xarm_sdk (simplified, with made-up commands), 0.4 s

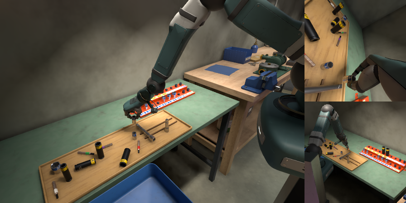R 659 22 90, 17 -32 -93, 88 48 0, 7, tips 16 31 124, 15 62 125, 7 45 63. Base. Camera 239 556 554, 44 -75 -49, -87 -49 -3
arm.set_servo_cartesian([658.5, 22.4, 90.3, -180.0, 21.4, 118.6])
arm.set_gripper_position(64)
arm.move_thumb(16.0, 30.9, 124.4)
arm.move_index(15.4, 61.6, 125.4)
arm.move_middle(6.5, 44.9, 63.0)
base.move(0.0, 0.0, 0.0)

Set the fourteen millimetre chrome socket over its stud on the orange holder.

arm.set_servo_cartesian([662.1, -55.0, 97.4, -179.9, 20.9, 110.6])
arm.set_gripper_position(0)
arm.move_thumb(16.4, 40.2, 121.9)
arm.move_index(16.8, 52.5, 122.6)
arm.move_middle(6.5, 44.8, 63.5)
